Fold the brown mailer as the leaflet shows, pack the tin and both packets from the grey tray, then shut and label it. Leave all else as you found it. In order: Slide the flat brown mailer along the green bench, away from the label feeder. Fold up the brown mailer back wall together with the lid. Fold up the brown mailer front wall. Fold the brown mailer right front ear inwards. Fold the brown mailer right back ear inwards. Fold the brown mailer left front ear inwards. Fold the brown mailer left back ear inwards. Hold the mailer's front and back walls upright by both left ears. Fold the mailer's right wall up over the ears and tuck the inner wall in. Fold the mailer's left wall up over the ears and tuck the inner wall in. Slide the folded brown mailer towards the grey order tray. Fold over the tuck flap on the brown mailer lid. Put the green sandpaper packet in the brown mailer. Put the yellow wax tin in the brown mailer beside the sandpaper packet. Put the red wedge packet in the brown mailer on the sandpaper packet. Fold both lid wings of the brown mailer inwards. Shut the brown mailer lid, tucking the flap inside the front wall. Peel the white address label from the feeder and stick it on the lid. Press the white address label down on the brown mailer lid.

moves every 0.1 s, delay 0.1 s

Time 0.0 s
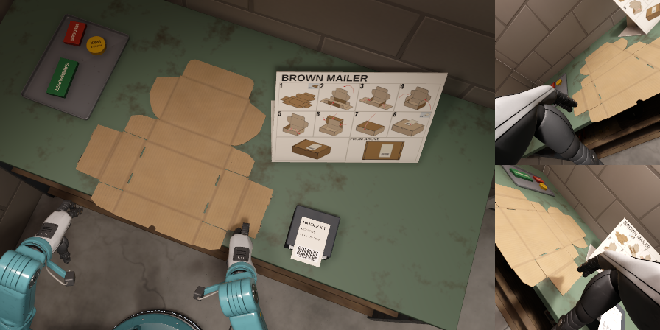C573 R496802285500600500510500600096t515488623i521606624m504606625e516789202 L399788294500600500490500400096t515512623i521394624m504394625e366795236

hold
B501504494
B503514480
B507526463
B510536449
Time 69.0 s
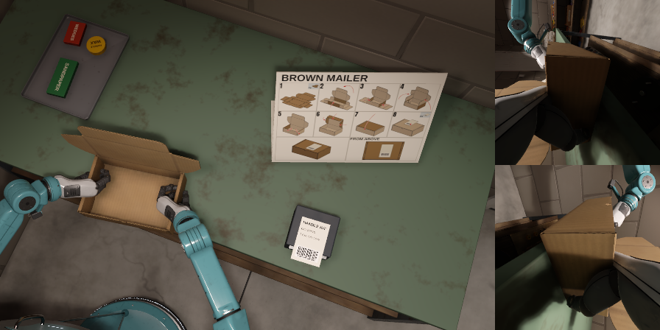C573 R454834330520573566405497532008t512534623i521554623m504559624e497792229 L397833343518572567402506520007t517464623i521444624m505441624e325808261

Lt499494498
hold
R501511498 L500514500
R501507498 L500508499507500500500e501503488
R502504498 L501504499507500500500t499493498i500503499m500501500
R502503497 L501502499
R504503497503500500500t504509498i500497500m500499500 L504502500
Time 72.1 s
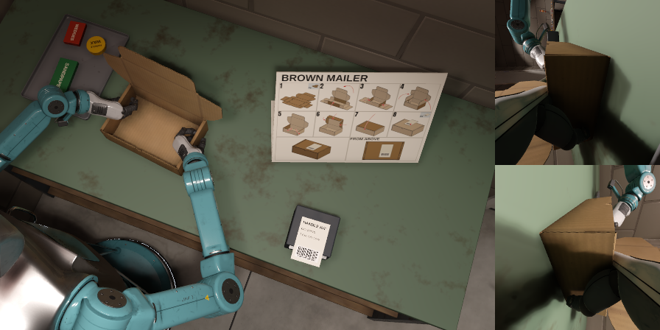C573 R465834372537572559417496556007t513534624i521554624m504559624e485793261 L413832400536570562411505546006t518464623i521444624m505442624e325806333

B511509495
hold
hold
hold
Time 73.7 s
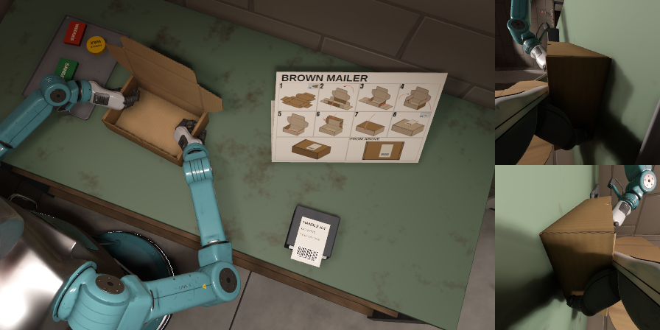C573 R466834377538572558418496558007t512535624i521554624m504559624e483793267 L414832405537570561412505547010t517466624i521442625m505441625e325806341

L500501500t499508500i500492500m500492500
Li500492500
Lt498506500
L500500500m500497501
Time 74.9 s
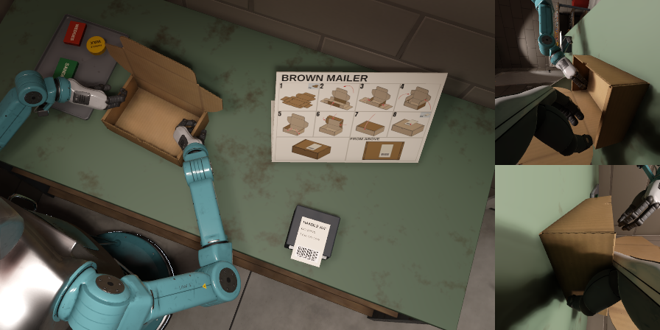C573 R466834377538572558418496558007t512535624i521554624m504559624e483793267 L408808395537571560411507546031t515476624i522430625m504430626e320806341

L487474509476493491500t500504500i500496500m500496500e505495511
L487478510471491489500t500502500i500498500m500498500
L489481511469490488500t500505500i500495500m500495500
L491483513469490488500t500502500i500499500m500499500
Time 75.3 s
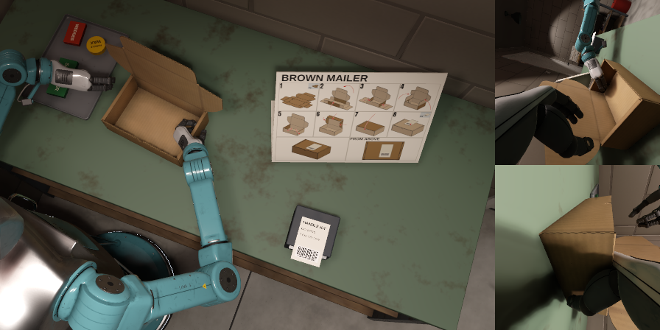C573 R466834377538572558418496558007t512535624i521554624m504559624e483793267 L402798398542583536410533528038t515479624i522427626m504427626e322804346

L494482514469490488500t500506500i500495500m500495500
L497480517469490488500t500502500i500499500m500499500
L504478524469490488500t500506500i500494500m500494500
L511478531469490489500t500501500i499498500m500499500
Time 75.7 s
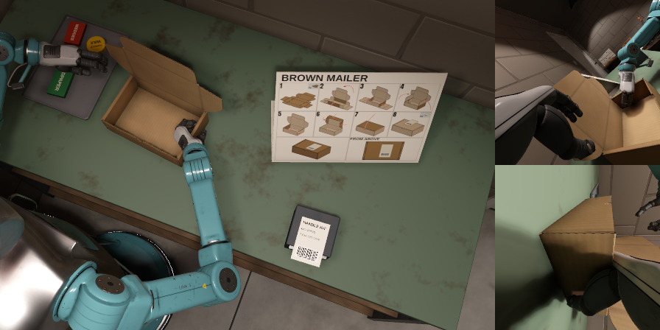C573 R466834377538572558418496558007t512535624i521554624m504559624e483793267 L401789403554584505416555495046t515484624i522423626m504423626e326802350

L519478536470490489500t500506500i499493499m500493499e520482525
R501505499 L524480535472490489500t500501500i500499499m500499499e518480524
L529486522481493492500t500506500i500495500m500494500e512485516
L531493507491496496500e509492508
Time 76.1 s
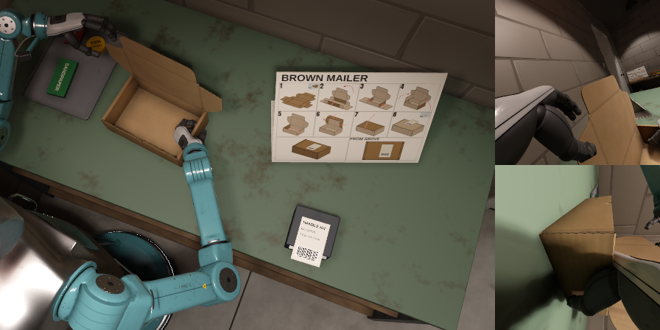C573 R466834377538572558418496558007t512535624i521554624m504559624e483793267 L409780416568570479429557460055t515488624i521418625m504418625e334795359

L530499495499499498500e506498502
L527501490504501497500e503501498
L520502491513506493500e503502497
L513503494522510488500e500501499
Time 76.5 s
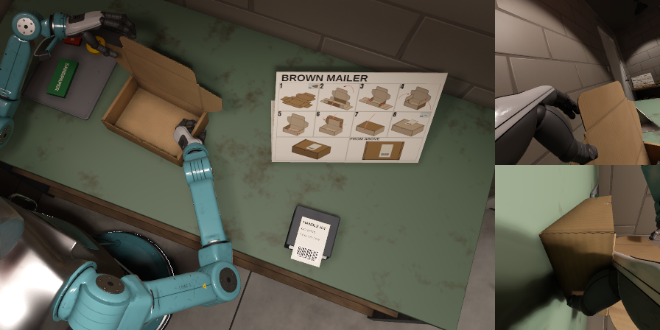C573 R466834377538572558418496558007t512535624i521554624m504559624e483793267 L421779414571567479431561460062t515492624i521415626m504414626e337792361

L507503496527512486500e501500500
L503502495529512487500e500498502
L499501490530512489500e497499502
L496502486530512491500e496501500
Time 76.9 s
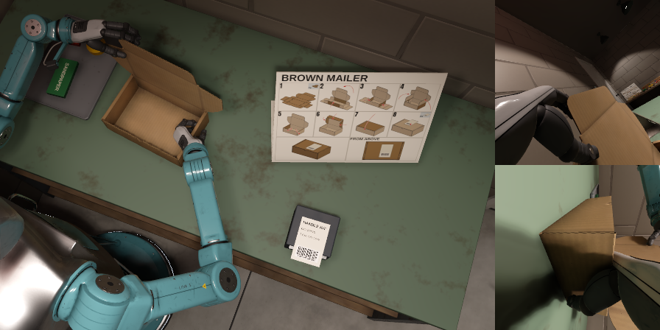C573 R466834377538572558418496558007t512535624i521554624m504559624e483793267 L424779412580559491441581499063t517492624i521415626m504414626e337792361

L494503484530514492500
L494505485530515493500t494499500i501500500
Rt501509497 L495506487530515496500t491500500i502500500
L496506487531515500500t489500500
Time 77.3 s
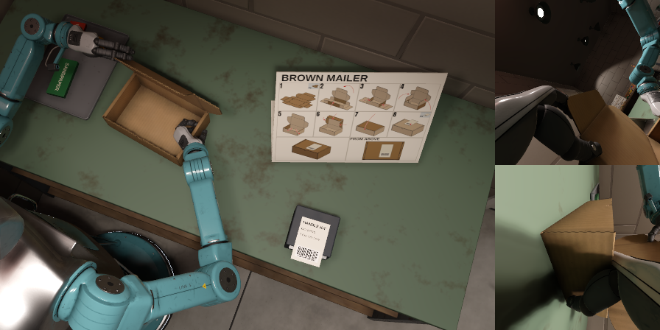C573 R466834377538573557419497558008t512534624i521554624m504559624e483793267 L422780405586551497454578543062t522491624i520415625m504414626e337792362

L498507487532513505500t488502500
L498509488533511509500t486503499i503500500
Ri500498499 L499512489534506511500t484504499
L501513490534501512500t483505499
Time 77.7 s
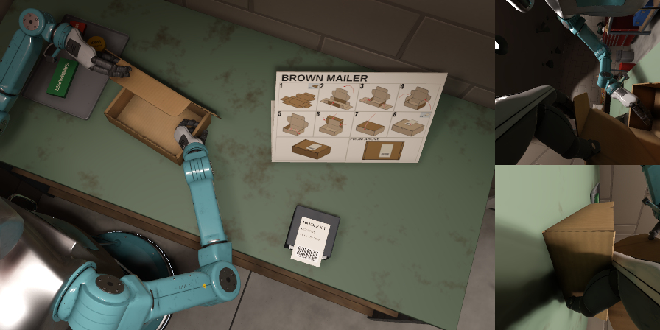C573 R466834377538573557419497558008t511532624i521553624m504559624e483793267 L420782400582557507460548578059t521488625i519414625m504414626e335789365

L503513491531497512500t484505498i504501500
L503510493526496510500t489504498
Ri500499500 L502507496515497506500t495503499
Lt499501500
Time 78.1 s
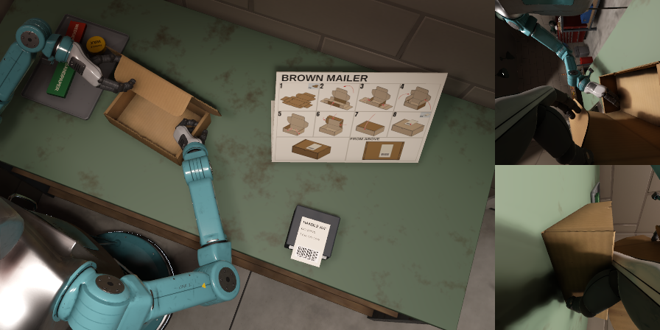C573 R466834377539573557419497559008t511532624i521553623m504559624e483793268 L420786397572560533452509588065t506494623i522414625m504414626e330790364

Rt501511497 Lt502500500
L500502501501500501500t504499501
Lt505499501i501502501
Lt507498501i500502501
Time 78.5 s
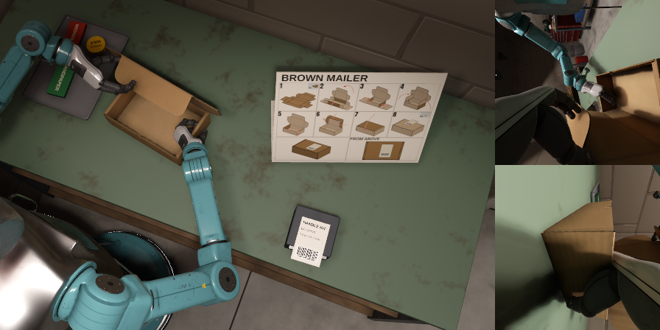C573 R466834377539573557419497559008t511533624i521553624m504559624e483793268 L420787397572560535452506588065t509494624i522414625m504414626e329791364

hold
Lt504499500
L500500502498500500500t502499500
L500499504494501499500i500501500
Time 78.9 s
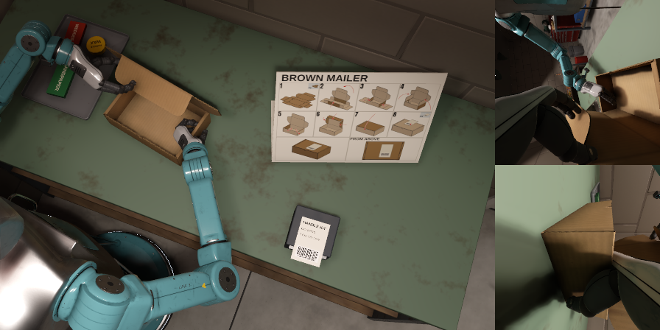C573 R466834377539573557419497559008t511533624i521553624m504559624e483793268 L420787397572560535452506588063t514492624i522415626m504414626e329791364

L498496507486502496500i500501499
L496491511476503493500
L494488515469502490500
L491487517467498489500i500502500
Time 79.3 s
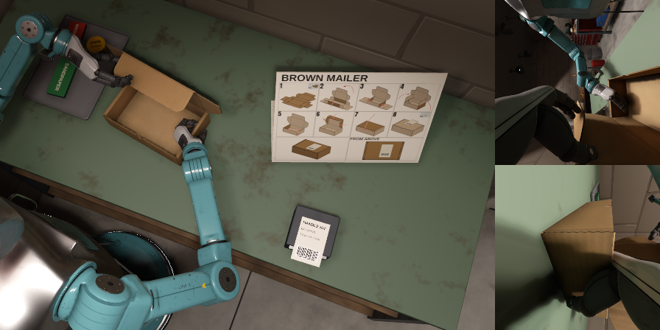C573 R466834377539573557419497558008t511533624i521553624m504559624e483793268 L419784400577561517457531584063t515492624i522414625m504414626e331789366

Rt501505499i500499499 L485489517468494489500
Rt500499500i500499500 L479490516471491489500
Rt500498500i500501500m500501500 L469493513478491491500i499502500
R501505498t500498500m500502500 L456496506488495495500i499500500
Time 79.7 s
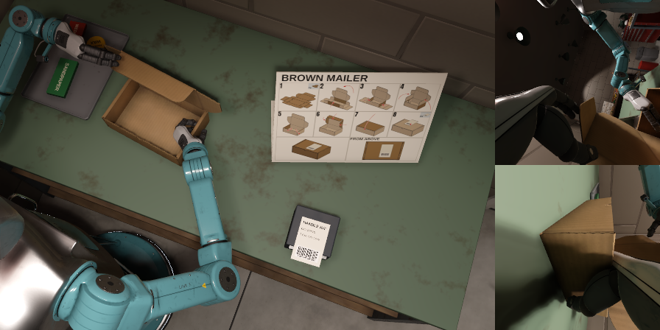C573 R466834377538573557419497558009t511533624i521554624m504559624e483793268 L412779406586551499459570558062t515492624i522415625m504414626e332790364

Rt500498500i500502500m500503500 L450504503496497500500i500499500
Rt500497500i500503500m500504500 L453515503499498506500
Rt502492500i500511501m500507501 L462529504498497513500t500502500i500497500m500498500
Rt504492500i500511501 L470545505497495520500
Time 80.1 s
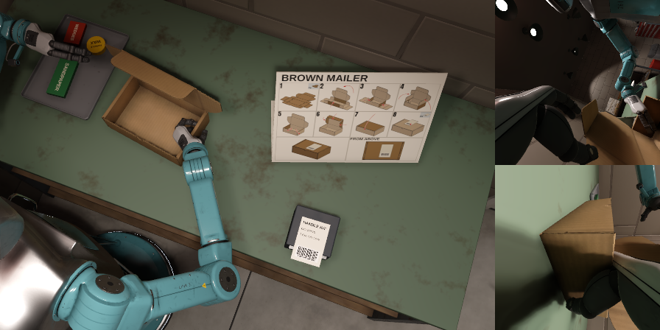C573 R465834377537573558418496557015t511530624i521557624m504562624e483793268 L393782407584554500454573550063t515492624i521415625m504414626e320794360

Rt504493500i500509501 L474553506496494526500
Rt503498501m500502501 L474551508496493530500
Rt501501500i500502500 L472540512496492532500t500503500i500498500m500498500
Rt500503500 L470526515496491533500
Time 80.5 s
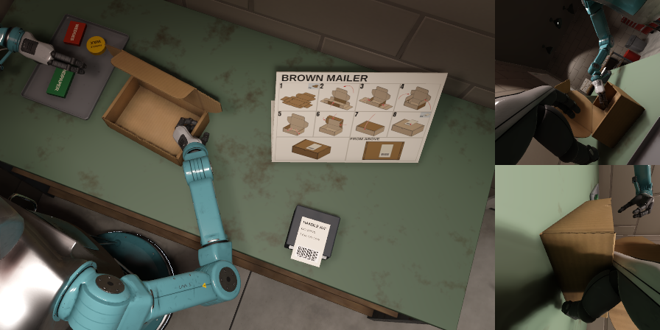C573 R465834377537573558418496557030t515523624i521567625m504567625e483793268 L380804410558581503425552541066t515494624i521413625m504413626e309792359

R501500496i500501500m500501500 L470518518496492533500i500498500
R499491493 L472519519496492531500
R496477488 L476524516496493526500t500502500i500498500m500497500
R492462484 L481528512498495520500i500498500
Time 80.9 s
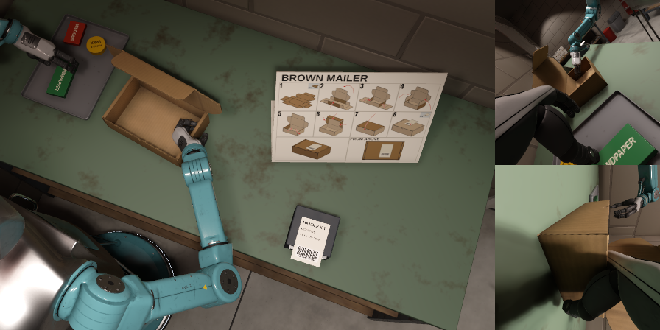C573 R465832375538572558418497557028t515525624i521568625m504568625e484793266 L366814417516599502405515528071t515496624i521411625m504411626e305784365

R490455480 L488524507499497513500m500498500
R491455478500499500500 L496513503
R497461478501492500500t500497500i500503500m500503500
R505471480502481500500 L501500500500500500500
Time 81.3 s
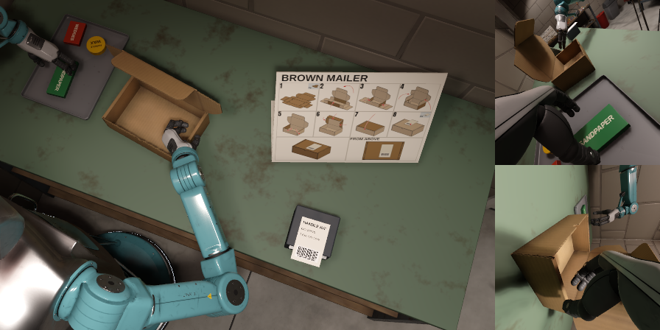C573 R461813367537572559417496556028t515525624i521568625m504569625e488790261 L361822420500600500403500524074t515498624i521409625m504409626e306782368

R512480483503473500500t500495500i500505500m500504500e530461483
R518483488503471501500e518475488
R520484493504471501500e505492499
R524482502504470501500t500497500i500503500m500503500e500499516
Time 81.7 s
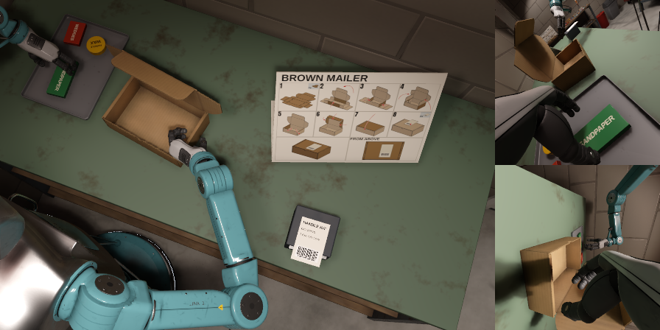C573 R465805360512569571403495522037t515521624i521573625m504573625e498777255 L361822420500600500403500524074t515498624i521409625m504409626e306782368

R529481512504470501500i500502500
R531481522504474501500t500496500i500504500m500504500
R530484528503478501500
R528487529502481500500i500502500
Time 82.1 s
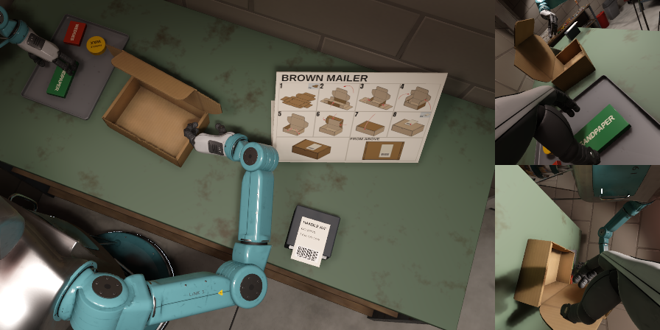C573 R476797366482565574402493482044t515518624i521576625m504576625e498776267 L361822420500600500403500524074t515498624i521409625m504409626e306782368

R518492520501488500500
hold
hold
R501500500
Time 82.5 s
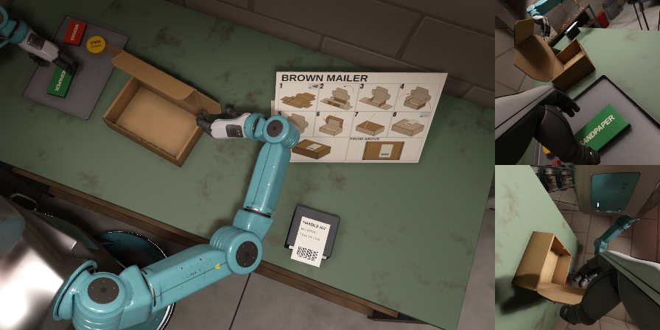C573 R481794373470563571406493467046t515516624i521577625m504577625e495770284 L361822420500600500403500524074t515498624i521409625m504409626e306782368

R501501501500501499500
hold
R500500500
L500499499
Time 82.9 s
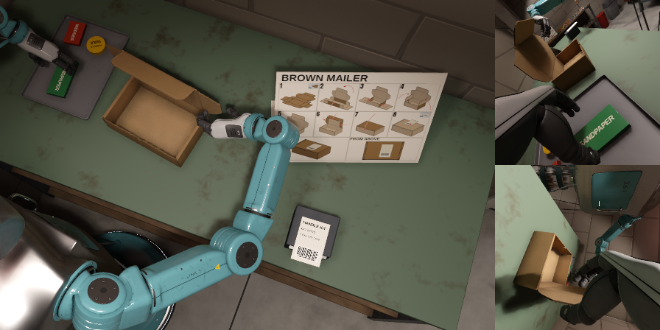C573 R482794373471564572406494468046t515516624i521577625m504577625e495770284 L361822420500600500403500524074t515498624i521409625m504409626e306782368

R500500500
hold
hold
L502514498
L504528497
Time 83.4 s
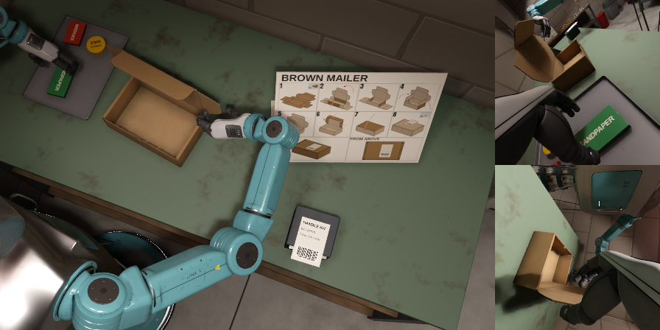C573 R482794373472564572406494468046t515516624i521577625m504577625e495770284 L361822420500600500403500524074t515498624i521409625m504409626e306782368

L503531497
L501525499
L500515500
hold
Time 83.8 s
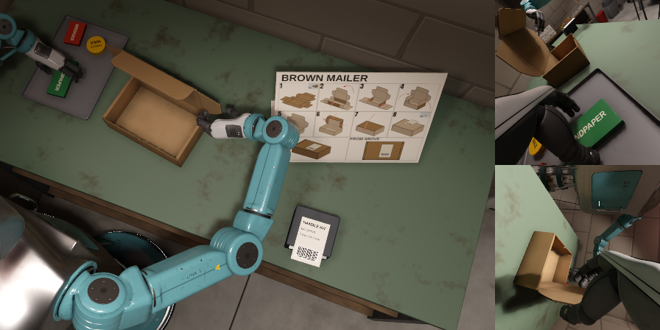C573 R482794373472564572405494468046t515516624i521577625m504577625e495770284 L362833419500600500403500524074t515498624i521409625m504409626e308785366

hold
Lt500497500i500504500m500503500
Lt500495500i500506500m500505500
Li500506500
Lt500495500i500506500m500505500
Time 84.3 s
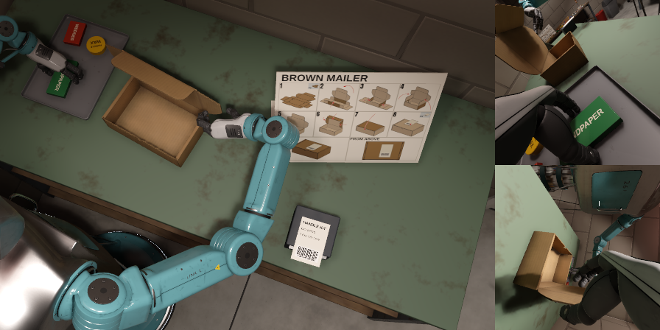C573 R482794373472564572405494468046t515516624i521577625m504577625e495770284 L362834419500600500403500524069t515495624i521412625m504411625e308785365

Lt500496500i500506500m500505500
Lt500496500i500505500m500505500
Lt500496500i500505500m500505500
Lt500496500i500505500m500505500
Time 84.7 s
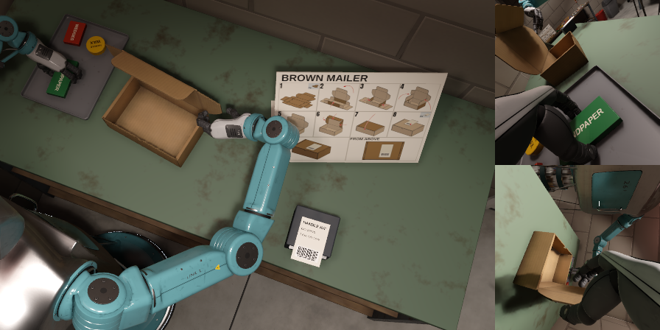C573 R482794373472564572406494468046t515516624i521577625m504577625e495770284 L362834419500600500403500524058t515491624i521419625m504416625e308785365

Lt500501500i501500500m500505500
Li500499500m500505500
Lm500502500
Lt501494500i500503500
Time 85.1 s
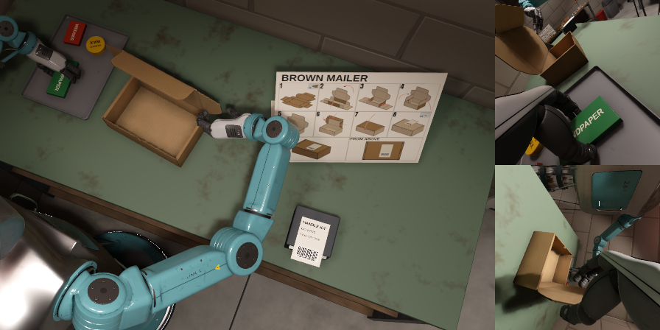C573 R482794373472564572406494468046t515516624i521577625m504577625e495770284 L362834419500600500403500524055t515491624i521421625m504421626e308785365

Lt501489500i500506500
Lt501487499i500508499m500502499
L500499500m500503499
L500488500t500489499i500508499m500505499
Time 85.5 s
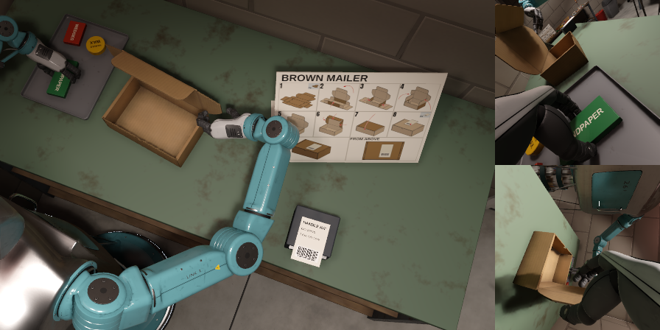C573 R482794373472564572406494468046t515516624i521577625m504577625e495770284 L362834419500600500403500524052t515488625i521422625m504421625e308785365

L500476500
L500470500
L500472500
L500483500
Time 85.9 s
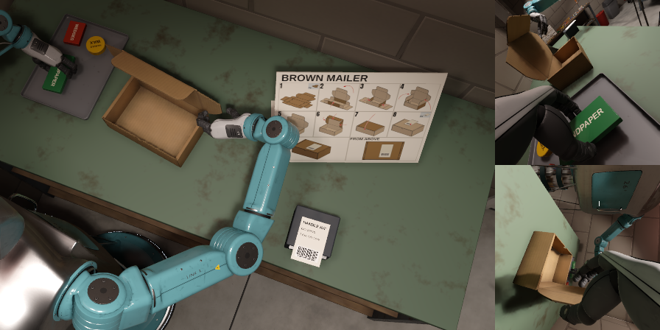C573 R482794373472564572406494468046t515516624i521577625m504577625e495770284 L362825419500600500403500524051t515488624i521422625m504422625e307784366

L500494500
hold
hold
L512479494500485500500
L523461488500471500500
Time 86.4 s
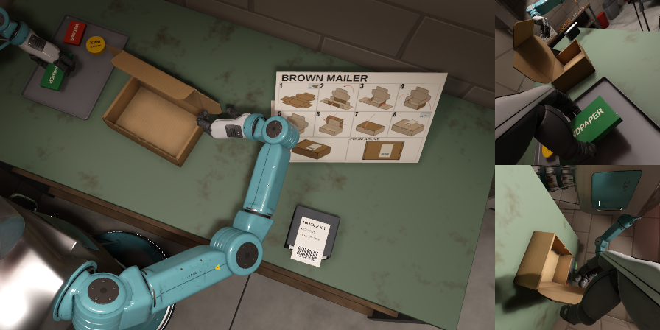C573 R482794373472564572406494468046t515516624i521577625m504577625e495770284 L362822419500600500403500524051t515488624i521422625m504422625e306782367

L526462484500466500500
L526475484500466500500
L527486485500466499500
L530492484500468499500
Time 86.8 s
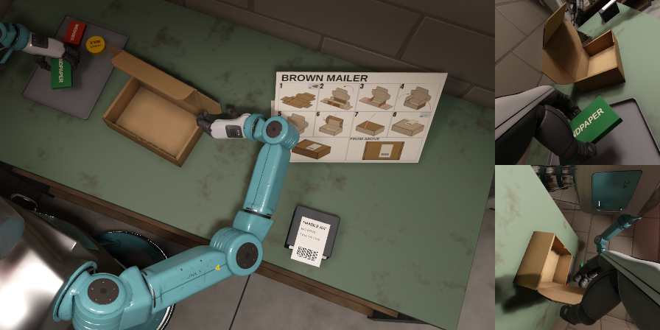C573 R482794373472564572406494468046t515516624i521577625m504577625e495770284 L372808413499600500402499480051t515488624i521422625m504422625e303785363

L538497480499472499500
L547500476499475499500
L554502474500478500500
L558502473500481500500
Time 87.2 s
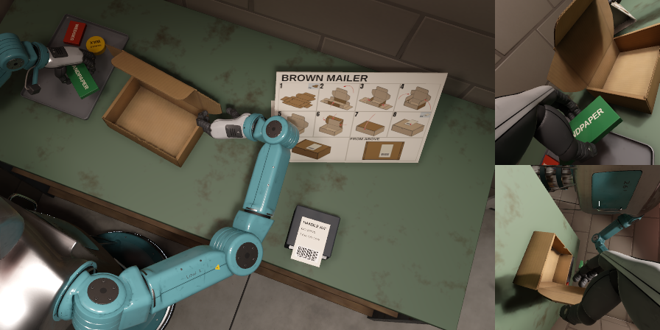C573 R482794373472564572405494468046t515516624i521577625m504577625e495770284 L388806405500600500419500442051t515488624i521422625m504422625e312791361

L558503473500482500500
L556505473500483500500
L551510475500484500500e545499494
L544516479501486499500e532493500
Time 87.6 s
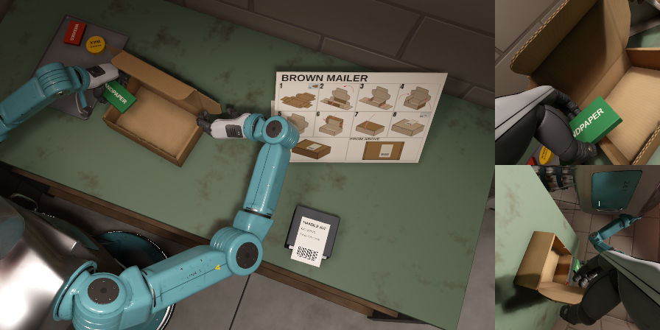C573 R482794373472564572405494468046t515516624i521577625m504577625e495770284 L412808394499600499437499422051t515488624i521422625m504422625e336795358

L530526486501490499500e518497498
L518534492500494499500
L507542496500497500500
L502544499500499500500
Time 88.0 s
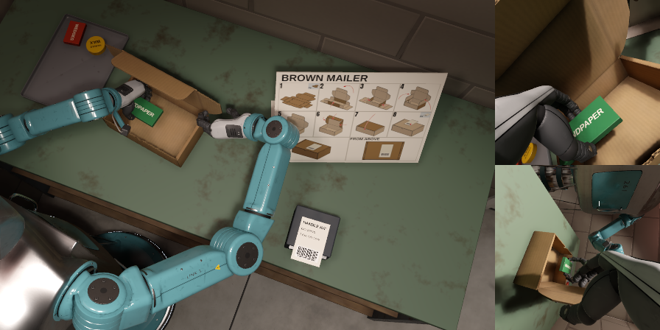C573 R482794373472564572405494468046t515516624i521577625m504577625e495770284 L426818387500600500450500413051t515488624i521422625m504422625e345795357

L500537500
L499525500
L499513500
hold
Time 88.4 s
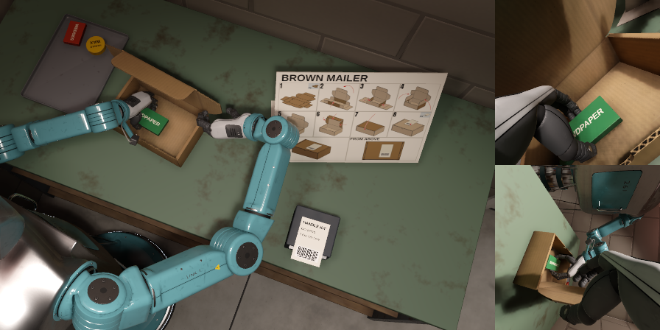C573 R482794373472564572406494468046t515516624i521577625m504577625e495770284 L427833387500600500451500413051t515488624i521422625m504422625e344798352

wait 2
Lt500494500i500504500m500502500
Lt501500500i500501500m500501500
Lt500501500i500499500m500499500
Lt500501500i500498500m500498500
Lt500502500i500497500m500497500
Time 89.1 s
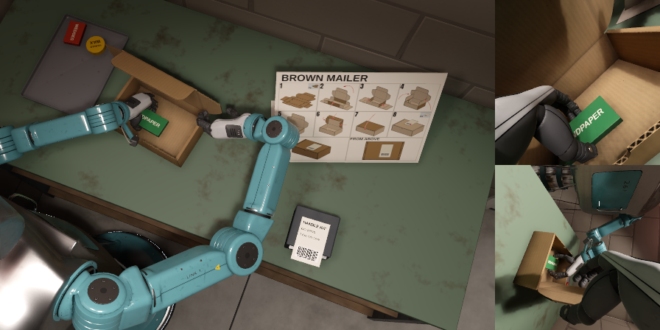C573 R482794373472564572406494468046t515516624i521577625m504577625e495770284 L426834387500600500451500413054t515490625i522421625m504421626e343799352

Lt500502500i500497500m500497500
Lt500505500i500493500m500493500
Lt500503500
Lt500501500m500496500
hold
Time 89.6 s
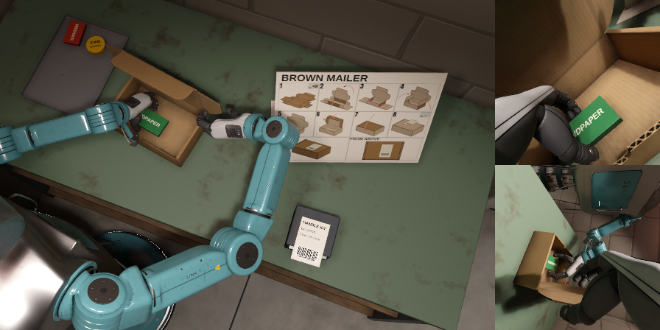C573 R482794373472564572406494468046t515516624i521577625m504577625e495770284 L426834387500600500451500413065t515494625i522414625m504414626e343799352

L500492500
L500477500
L501461500e506490512
L501448500
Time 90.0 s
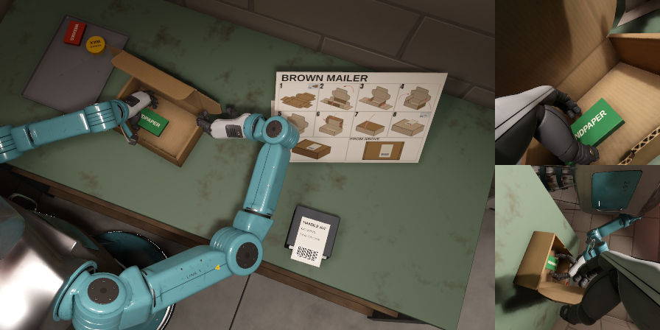C573 R482794373472564572406494468046t515516624i521577625m504577625e495770284 L426830387500600500451500413066t515494625i522413625m504413626e344798353

L496451502e506484517
L488466505e494485519
L473481512500501500500e477490519
L457488519500502500500e460495515
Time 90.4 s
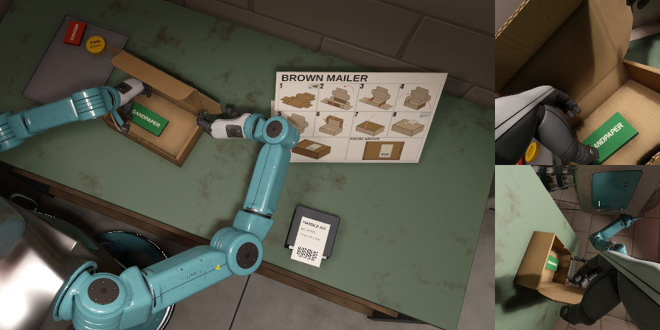C573 R482794373472564572406494468046t515516624i521577625m504577625e495770284 L424812388500600500451500413066t515494625i522413625m504413626e345792360

L447491525499503500500
L444493528499504500500
L445495531500504501500t500502500i499498500m500498500
L446497533500504501500
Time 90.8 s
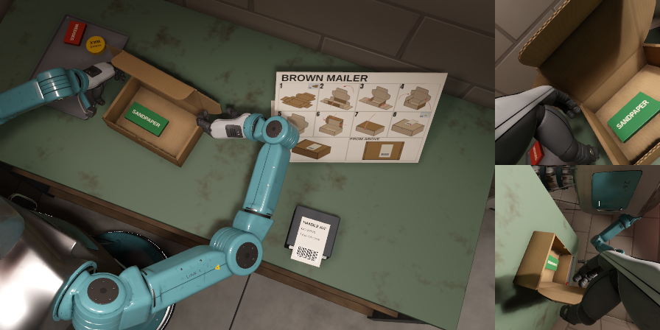C573 R482794373471564572406494468046t515516624i521577625m504577625e495770284 L404807397501600500447500415066t515494625i522413625m504413626e326790365

L453497537500504500500
L464498540500505500500
L479502546500506500500t500502500i500498500m500498500
L494507553500508500500
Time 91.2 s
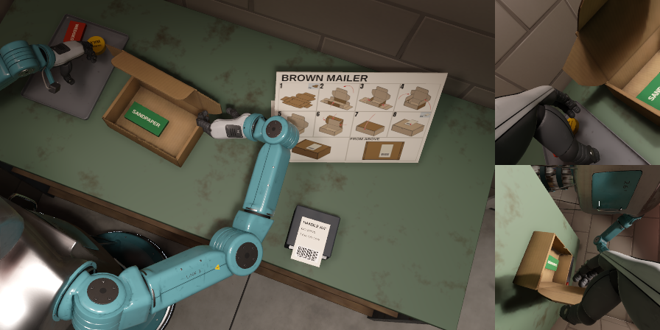C573 R482794373472564572406494468046t515516624i521577625m504577625e495770284 L385806412500600500442500419069t515495625i521411625m504411626e308785366

L503514556500508500500
L505520554501508500500
L505526547501507500500t500502500i500498500m500498500
L504532538501506500500
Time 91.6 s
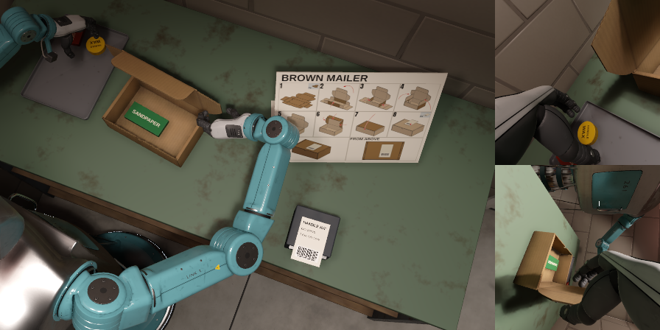C573 R482794373472564572405494468046t515516624i521577625m504577625e495770284 L384812437500600499432500427072t515497625i521410625m504410625e317779373

L503529525m500498500
L502516511
hold
hold
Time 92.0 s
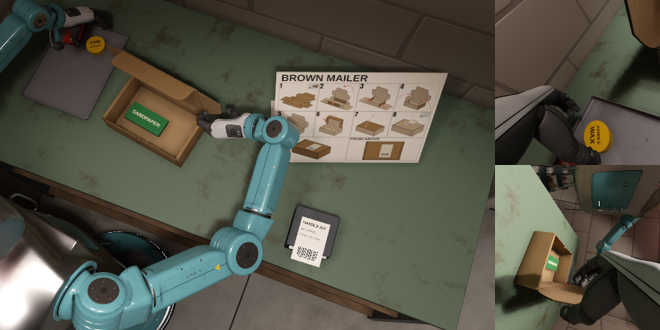C573 R482794373472564572405494468046t515516624i521577625m504577625e495770284 L384821446500600499429500430076t515498625i521408625m504408625e322778374

hold
L499515500
L497528499
L498532498
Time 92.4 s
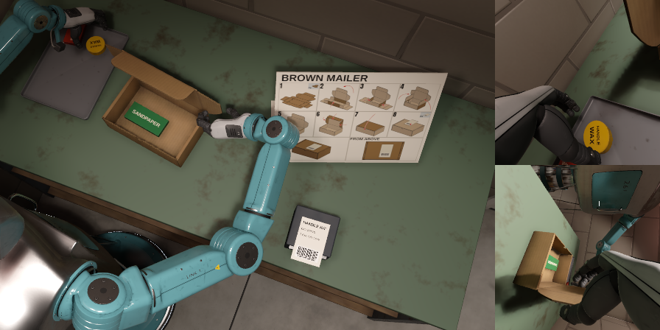C573 R482794373472564572406494468046t515516624i521577625m504577625e495770284 L384823446500600500429500430076t515498625i521408625m504408625e323779374

L499525500
L500515500
hold
hold
